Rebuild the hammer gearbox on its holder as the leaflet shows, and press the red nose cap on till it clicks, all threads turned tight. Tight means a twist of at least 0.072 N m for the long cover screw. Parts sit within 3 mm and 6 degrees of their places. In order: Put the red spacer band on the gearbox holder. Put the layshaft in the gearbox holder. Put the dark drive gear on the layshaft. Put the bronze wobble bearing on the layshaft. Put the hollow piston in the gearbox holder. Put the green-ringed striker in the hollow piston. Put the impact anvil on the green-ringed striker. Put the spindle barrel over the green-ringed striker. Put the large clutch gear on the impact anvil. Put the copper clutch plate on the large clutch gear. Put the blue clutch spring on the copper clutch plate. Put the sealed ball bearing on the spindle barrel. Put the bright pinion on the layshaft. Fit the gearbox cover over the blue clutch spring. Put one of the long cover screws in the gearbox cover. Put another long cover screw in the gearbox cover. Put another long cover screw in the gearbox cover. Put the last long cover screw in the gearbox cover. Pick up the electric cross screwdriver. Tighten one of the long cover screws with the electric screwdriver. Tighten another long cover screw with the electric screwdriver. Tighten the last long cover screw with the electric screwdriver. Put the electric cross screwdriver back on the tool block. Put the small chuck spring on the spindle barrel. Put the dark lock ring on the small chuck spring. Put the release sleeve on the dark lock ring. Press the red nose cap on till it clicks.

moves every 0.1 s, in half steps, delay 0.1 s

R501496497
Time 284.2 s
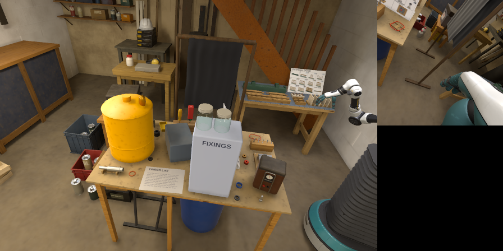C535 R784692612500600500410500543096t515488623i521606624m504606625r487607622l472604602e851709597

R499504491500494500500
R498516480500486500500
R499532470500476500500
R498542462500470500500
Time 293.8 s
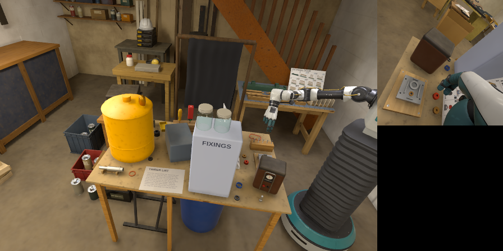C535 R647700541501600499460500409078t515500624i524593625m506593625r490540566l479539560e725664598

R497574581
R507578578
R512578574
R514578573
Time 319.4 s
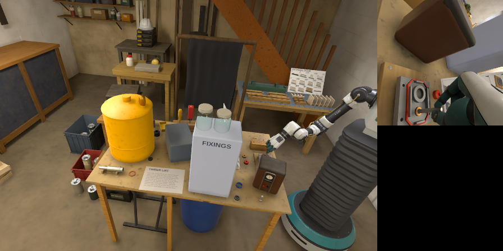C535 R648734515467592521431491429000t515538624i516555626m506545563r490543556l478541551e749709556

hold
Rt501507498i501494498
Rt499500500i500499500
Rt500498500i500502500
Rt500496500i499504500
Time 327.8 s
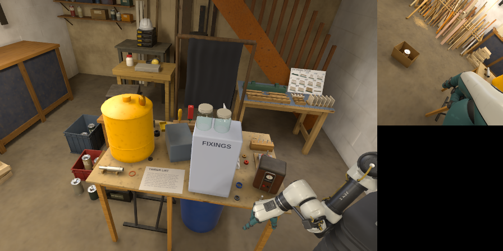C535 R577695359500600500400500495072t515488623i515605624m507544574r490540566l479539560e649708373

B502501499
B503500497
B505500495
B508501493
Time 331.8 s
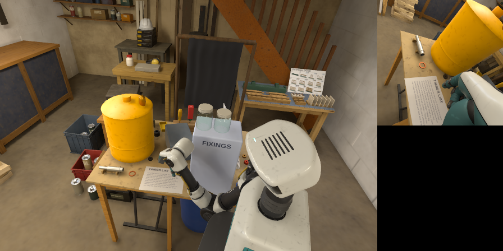C535 R479695436500600500435500576072t515488623i515605624m507544574r490540566l479539560e536708386

B540503467
B538503469
B536503471
B533503474
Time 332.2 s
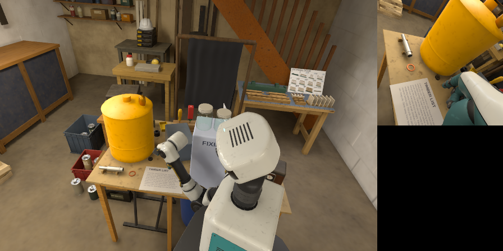C535 R474695449500600500442500582072t515488623i515605624m507544574r490540566l479539560e526708394

B530503476
B528502478
B525502479
B522502482
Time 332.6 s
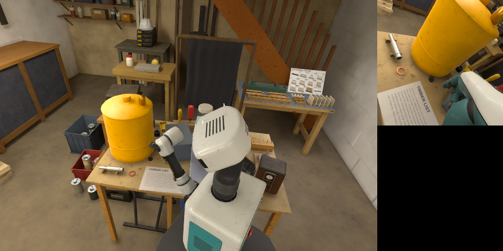C535 R471695458500600500448500586072t515488623i515605624m507544574r490540566l479539560e518708400

B520502484
B516501487
B513501489
B510501492
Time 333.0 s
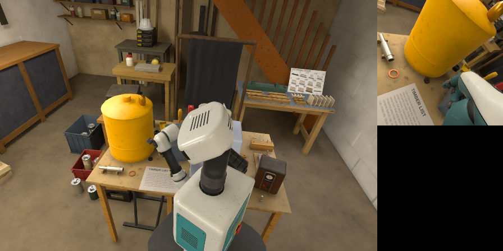C535 R470695465500600500452500588072t515488623i515605624m507544574r490540566l479539560e513708404

B507501494
B504501497
hold
hold
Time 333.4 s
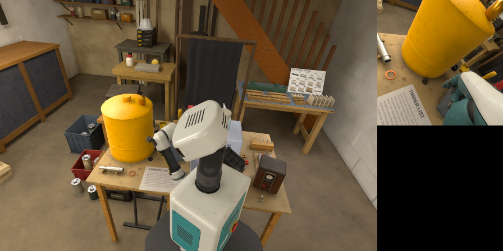C535 R469695467500600500454500589072t515488623i515605624m507544574r490540566l479539560e512708406

hold
hold
hold
R495510508500508504500t500514501i500491501
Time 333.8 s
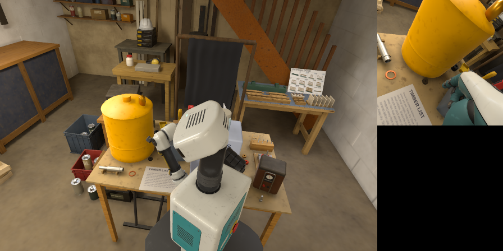C535 R469695466500600500453500589072t515488623i515605624m507544574r490540566l479539560e511708406

R491526520501516509500t500516500i500488502
R488544530501524513500t500514497i500487500
R486552539503528517500t500510492i500488491
R483556542501532518500t500512484i500488486
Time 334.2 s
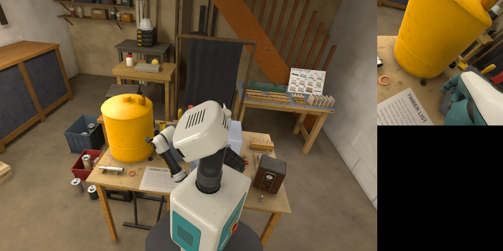C535 R467702471493600501465497594047t516505622i515591625m507544574r490540566l479539560e515709405

R482558544501532518500t500509487i501489484
R481558542502532520500i500497493
R482558541504532519500i500498498
R482558544504534519500t500503499i500499500m500500499l500500499
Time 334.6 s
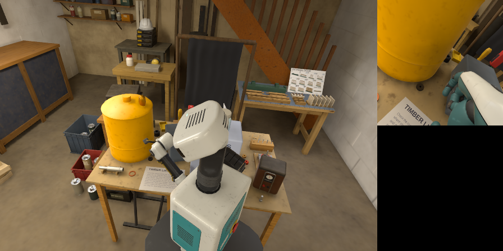C535 R463715481480598504488493599031t516515608i516579609m507544574r490540566l479539560e521711404

R482558544502534520500t500502499i500498498m499500500l501500500
R482558544502532520500t500502500i500499500
R483558542503532517500t501505499i501495498m500500497r500500498l500500498
R481558542503532517500t500500499i500500499m500500501r500500501l499500500
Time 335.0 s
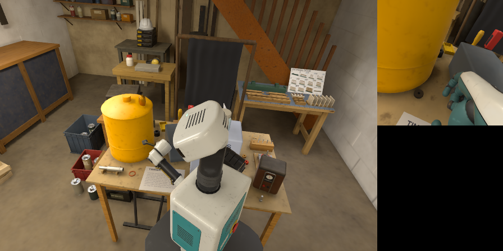C535 R458728491469595511513492599028t516518607i516577609m506544574r490540566l479539560e521711404

R480556540502532520500m500500501r500500501l500500501
R481556542502532520500t500497500l500500501
R481558542502534520500
R481558542502534520500
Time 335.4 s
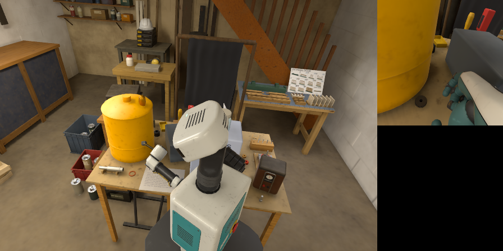C535 R454740501461590520536495593028t516517606i516577607m506544574r490540566l479539560e518710407

R481554539503530517500
R486544532502526515500
R490532522502520511500
R494514510501512506500
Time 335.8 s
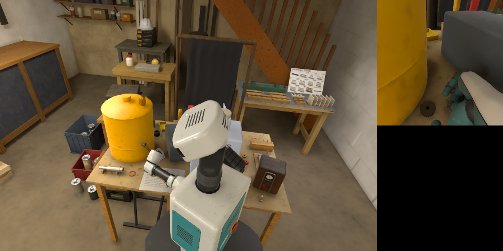C535 R450752509456585529555500584028t516517607i516577607m506544574r490540566l478539560e511705412

hold
R501496497
hold
hold
hold
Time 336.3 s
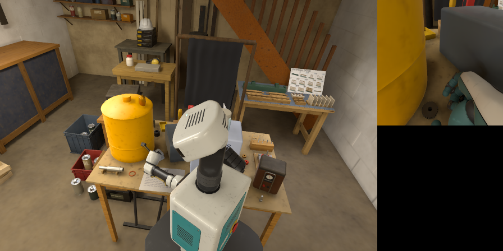C535 R450753510455584531558500582028t516517607i516577607m506544574r490540566l478539560e509704414

R502496499
hold
R502494499
R502496499
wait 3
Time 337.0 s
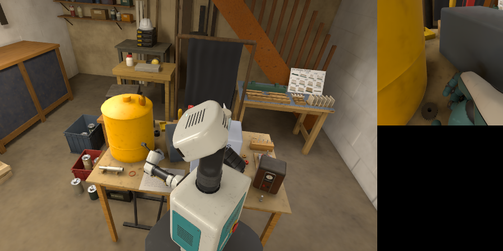C535 R450753510455584531558500582028t516517607i516577607m506544574r490540566l478539560e509704414

R489506502
R479518508
R477524512
R482522509
